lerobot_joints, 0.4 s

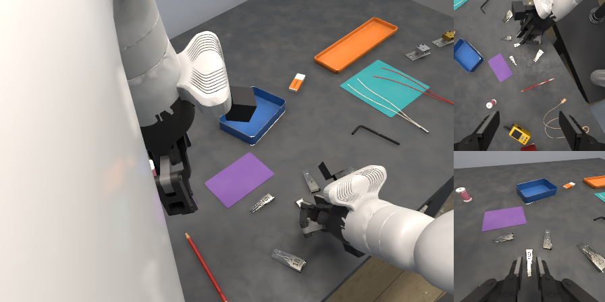R joints 80 28 7 120 67 45 -135, 376 -3 60, 71 -8 -71, -11 -99 0, 21. L joints -10 8 -30 85 -2 84 95, 416 199 278, 4 -11 -99, -91 40 -8, 85. Camera 146 272 640, 57 -28 -77, -52 -85 -8
{"right_j1.pos": 79.6, "right_j2.pos": 28.3, "right_j3.pos": 7.4, "right_j4.pos": 120.3, "right_j5.pos": 66.9, "right_j6.pos": 45.1, "right_j7.pos": -134.8, "right_grip.pos": 25, "left_j1.pos": -10.1, "left_j2.pos": 7.5, "left_j3.pos": -29.9, "left_j4.pos": 85.1, "left_j5.pos": -1.5, "left_j6.pos": 84.1, "left_j7.pos": 94.8, "left_grip.pos": 100}

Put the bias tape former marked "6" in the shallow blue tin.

{"right_j1.pos": 80.2, "right_j2.pos": 29.6, "right_j3.pos": 7.7, "right_j4.pos": 120.5, "right_j5.pos": 68.0, "right_j6.pos": 44.9, "right_j7.pos": -136.6, "right_grip.pos": 25, "left_j1.pos": -10.1, "left_j2.pos": 7.4, "left_j3.pos": -29.9, "left_j4.pos": 85.2, "left_j5.pos": -1.6, "left_j6.pos": 84.0, "left_j7.pos": 94.9, "left_grip.pos": 100}
